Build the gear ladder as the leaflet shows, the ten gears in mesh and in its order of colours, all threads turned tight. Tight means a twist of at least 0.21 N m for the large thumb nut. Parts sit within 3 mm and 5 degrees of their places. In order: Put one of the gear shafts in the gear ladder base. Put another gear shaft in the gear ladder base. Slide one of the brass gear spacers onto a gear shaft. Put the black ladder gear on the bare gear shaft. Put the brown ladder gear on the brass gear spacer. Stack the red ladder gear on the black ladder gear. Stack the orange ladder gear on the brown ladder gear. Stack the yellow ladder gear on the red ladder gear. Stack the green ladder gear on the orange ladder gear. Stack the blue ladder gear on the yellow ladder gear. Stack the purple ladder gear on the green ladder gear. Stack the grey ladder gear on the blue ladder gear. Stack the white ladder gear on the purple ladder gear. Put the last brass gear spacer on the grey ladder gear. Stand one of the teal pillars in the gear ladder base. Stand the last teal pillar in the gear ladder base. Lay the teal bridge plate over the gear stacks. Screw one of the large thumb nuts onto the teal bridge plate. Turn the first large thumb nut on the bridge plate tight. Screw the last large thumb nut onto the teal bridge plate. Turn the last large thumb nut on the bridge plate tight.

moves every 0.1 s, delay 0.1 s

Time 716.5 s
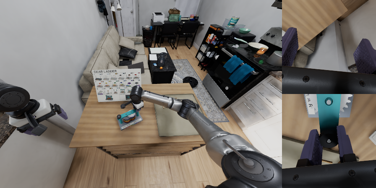C550 R497653346499600500449500586027e575621324 L410593293500600500423500436094e394558214 E460550

R500500501500531500500
R500500501500511500500
hold
hold
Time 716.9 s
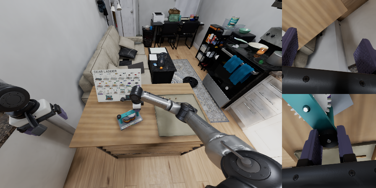C550 R497653346500600500496500600027e573625322 L410593293500600500423500436094e394558214 E460550

R500500501500498500510
R500500501500494500509
R500500501500475500500e505491507
R500500501500456500500
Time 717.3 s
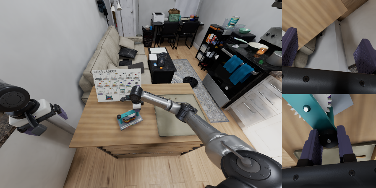C550 R497653346500600500493500600027e573625322 L410593293500600500423500436094e394558214 E460550

R500500501500447500500
R500500499500445501500
R500500499500445501500
R500500500500446500500
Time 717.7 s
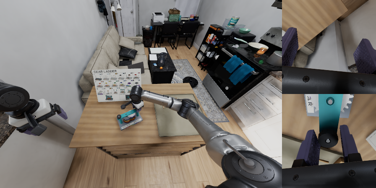C550 R497653346500600500428500570036e575619326 L410593293500600500423500436094e394558214 E460550

R500499500500446500500
R500500500500446500500e503486508
R500500500500446500500
R500500501500446500500
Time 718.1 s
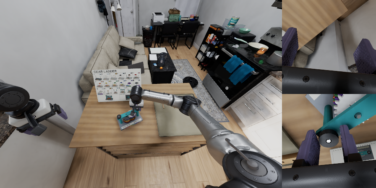C550 R497653346500600500400500495036e577614329 L410593293500600500423500436094e394558214 E460550

R500500500500446500500
R500500500500446500500
R500500500500446500500
R500499500500446500500
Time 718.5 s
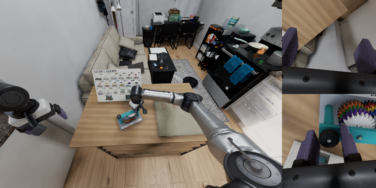C550 R497653346500600500428500431036e577609331 L410593293500600500423500436094e394558214 E460550

R500500500500446500500
R500500500500446501500e501490504
R500500500500447500500
R500499500500446500500
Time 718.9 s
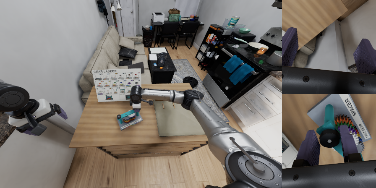C550 R497653346500600500501500400036e578605333 L410593293500600500423500436094e394558214 E460550

R500500500500446500500
R500500500500446500500
R500500500500446500500
R500500500500446501500
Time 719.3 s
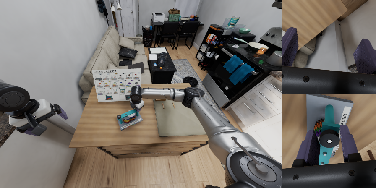C550 R497653346500600500573500432036e578602334 L410593293500600500423500436094e394558214 E460550

R500500500500446501500e501489504
R500500500500446500500
R500499500500446500500
R500500500500446500464
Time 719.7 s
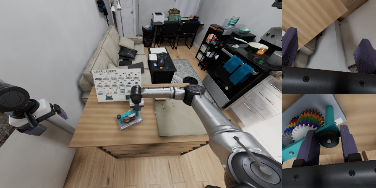C550 R497653346500600499600500507036e578598335 L410593293500600500423500436094e394558214 E460550

R500500500500446501500
R500500500500450501500
R500500500500470500500
R500500500500495500500
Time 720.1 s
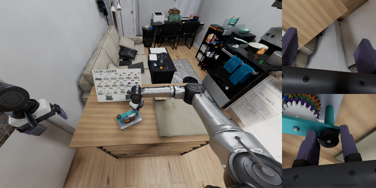C550 R497653346499600499557501582036e578596336 L410593293500600500423500436094e394558214 E460550

R501500500500523500500
R501500500500544500500
R501500500500552499500
R500500500500554499500e499503499
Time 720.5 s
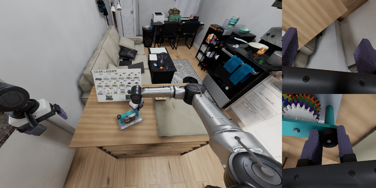C550 R497653346499600499569501572027e578597336 L410593293500600500423500436094e394558214 E460550

R500500500500554500500
R500500500500554500500
R500500500500555499500
R500500500499555499500
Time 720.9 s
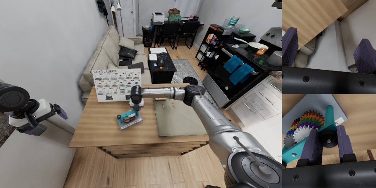C550 R497653346499600500599501489027e578599335 L410593293500600500423500436094e394558214 E460550

R500500500499554500500
R500500500500554500500
R500500500500554499500
R499500500499555500500e499506498
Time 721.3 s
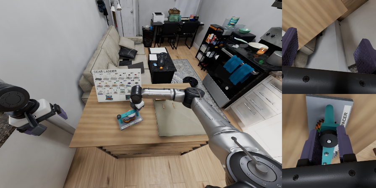C550 R497653346499600500560500420027e578603334 L410593293500600500423500436094e394558214 E460550

R499500500499555500500
R499500500499554500500
R499500501499554500500
R499500501499554500500
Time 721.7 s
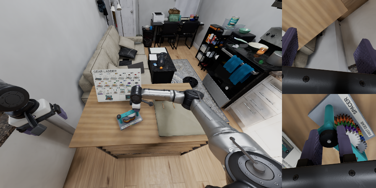C550 R497653346499600500482500402027e578606332 L410593293500600500423500436094e394558214 E460550

R499500501499554500500
R499500501499555500500
R499500501499555500500e498508496
R500500501499554500500
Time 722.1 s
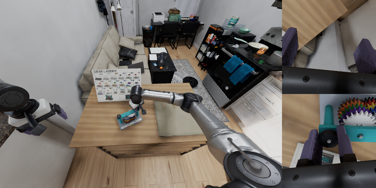C550 R497653346500600500416500446027e577611330 L410593293500600500423500436094e394558214 E460550

R500501501499554500500
R500501501500554500500
R500501501500554500500
R500501501500555500500
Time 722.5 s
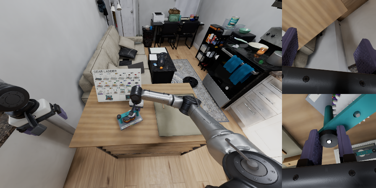C550 R497653346500600500403500523027e576615328 L410593293500600500423500436094e394558214 E460550

R500501501500555500500e497510493
R500501501500554500500
R501501501500554500500
R501501501500551500500
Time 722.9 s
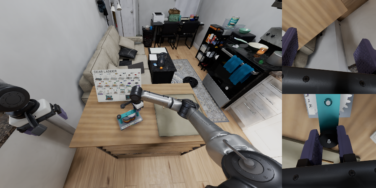C550 R497654346500600500451500587027e575621325 L410593293500600500423500436094e394558214 E460550

R501501501500531500500
R501501501500511500500
hold
hold
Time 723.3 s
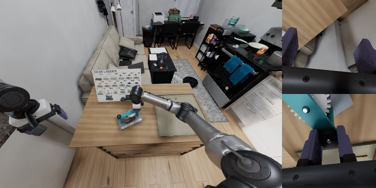C550 R497654346500600500497500600027e573625322 L410593293500600500423500436094e394558214 E460550

R500500500500500500500
hold
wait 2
R501500501500498500510
R501500501500494500509
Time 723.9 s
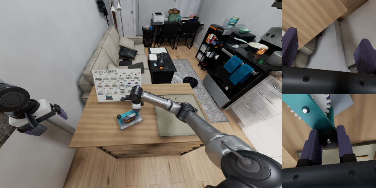C550 R497654346499600499498501600027e573625322 L410593293500600500423500436094e394558214 E460550

R501500501501476500500
R501500501501456500500
R500500500500447500500
R499500499500446500500
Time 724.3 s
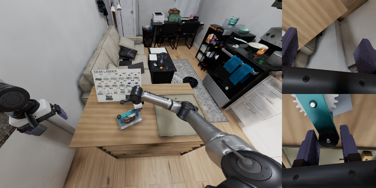C550 R497654346500600500463500593036e575622323 L410593293500600500423500436094e394558214 E460550

R500500500500445500500
R500500500500446500500e504485509
R500500500500446500500
R500500501500446500500
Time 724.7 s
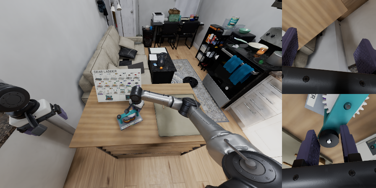C550 R497654346500600500411500546036e576616327 L410593293500600500423500436094e394558214 E460550

R500500500499446500500
R500500500499446500500
R500499500500446501500
R500500500500446501500
